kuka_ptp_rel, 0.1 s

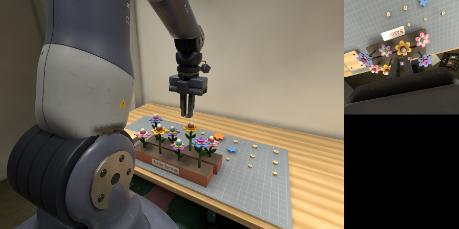R joints -4 22 99 1 59 4, 441 29 204, 0 1 -100, 0 -100 -1, 13. Torso joints 542. Base. Camera -31 -192 421, 79 47 -39, 50 -86 -1

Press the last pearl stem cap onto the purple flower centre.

PTP_REL {A1 2.54, A2 -1.49, A3 1.70, A4 -0.02, A5 -0.20, A6 -2.54}
GRIP(6.5)
